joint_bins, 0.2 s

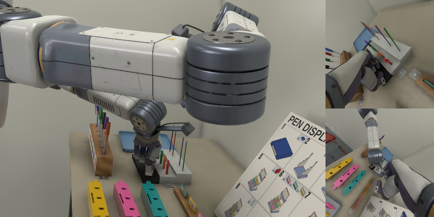R joints 100 78 -89 114 115 -66 -31, 453 -277 1033, 0 0 -100, 41 91 0, 3, tips 17 34 106, 18 61 108, 6 43 74, -10 40 66, -21 39 59. L joints 70 -8 -95 68 39 -98 116, 557 -98 794, 0 0 -100, -80 -60 0, 5, tips 18 -32 106, 18 -62 108, 6 -43 74, -10 -41 66, -22 -39 60. Torso joints 659. Camera -258 -826 1245, 73 64 -23, 68 -73 13

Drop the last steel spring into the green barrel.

128 128 128 128 128 128 128 9 128 128 128 128 128 128 128 128 128 128 128 128 128 128 128 127 128 128 128 128 128 128 12 128 128 128 128 128 128 128 128 128 128 128 128 128 128 128 128
